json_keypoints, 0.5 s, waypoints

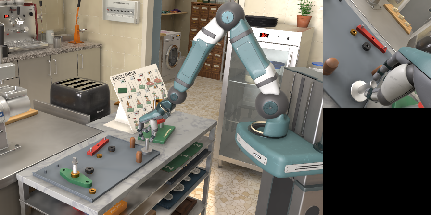R 446 -269 79, 0 0 -100, 80 -60 0, 12, tips 15 28 124, 15 66 125, 6 44 75. Base. Camera 754 992 670, -26 -91 -33, -96 26 6
{"arm": {"points": [445.4, -269.3, 198.7, 432.8, -259.9, 78.7, 458.3, -278.9, 78.7], "thumb": [15.4, 27.9, 124.1], "index": [15.0, 65.8, 124.9], "middle": [6.4, 43.6, 74.8]}, "base": [0.0, 0.0, 0.000]}

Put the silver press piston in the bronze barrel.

{"arm": {"points": [445.4, -269.2, 198.9, 435.3, -261.8, 78.9, 455.7, -277.0, 78.9], "thumb": [14.7, 30.6, 124.3], "index": [15.4, 57.8, 125.1], "middle": [6.3, 43.6, 74.2]}}
